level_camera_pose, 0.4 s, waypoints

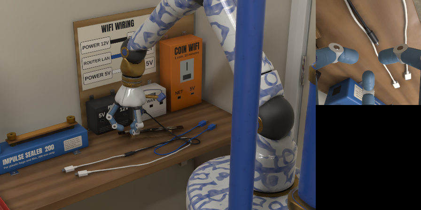R -101 711 1392, -9 99 -4, -49 -8 -87, 29, tips 0 -23 133, 19 12 133, -20 11 133. Base. Camera 790, -1 41 91, 100 2 0
R475678598491599496451492413029t500500500i500500500m500500500 B500500500

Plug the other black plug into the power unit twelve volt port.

R477698599491599496453492412029
